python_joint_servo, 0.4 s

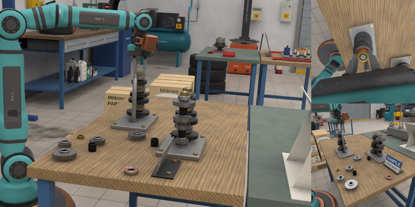R joints -33 -6 98 0 87 121, 509 295 235, 0 0 -100, 100 4 0, 31. Base. Camera 983 -1557 536, -20 95 -23, 97 22 5
arm.servo_j([-0.581, -0.103, 1.712, 0.002, 1.527, 2.112])
arm.gripper.move(0.031)
base.move(0.000, 0.000, 0.000)

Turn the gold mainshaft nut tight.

arm.servo_j([-0.582, -0.102, 1.712, -0.002, 1.527, 2.929])
arm.gripper.move(0.019)
